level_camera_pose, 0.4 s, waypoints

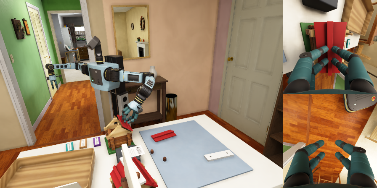R -957 514 1685, 0 100 0, 52 0 -86, 26, tips 18 -21 131, 19 21 131, -19 22 131, -19 -21 131. L -123 516 908, -60 77 -23, -72 -64 -27, 6, tips 18 11 130, 19 -11 131, -19 -11 131, -19 11 131. Base. Camera 674, -2 36 93, 100 5 0
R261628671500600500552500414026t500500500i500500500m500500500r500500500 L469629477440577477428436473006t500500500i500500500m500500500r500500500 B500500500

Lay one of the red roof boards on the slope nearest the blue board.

R261629671500600500551500414026t500501500m500499500 L468633477441577477428436473000t500470482i500544462m500543463r500457464
